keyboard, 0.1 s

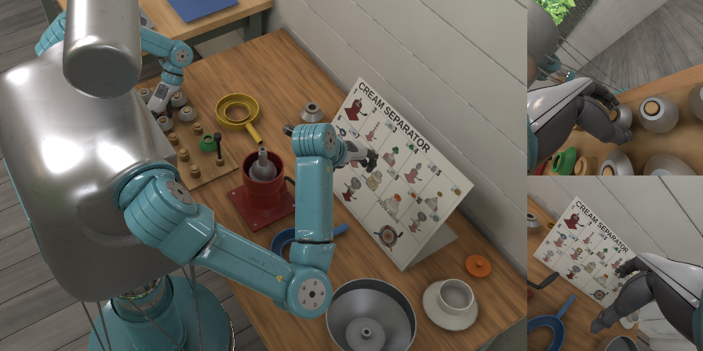R 170 1043 792, 0 100 0, 86 0 51, 96, tips 15 -12 123, 21 106 124, 4 106 125. L -317 1311 1201, -1 100 -2, 51 2 86, 55, tips 15 -10 125, 21 -79 126, 4 -80 126. Base. Camera 1333, -1 80 61, 100 1 0

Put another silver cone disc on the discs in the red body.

L> r8 x15 thumb 1 -1 0
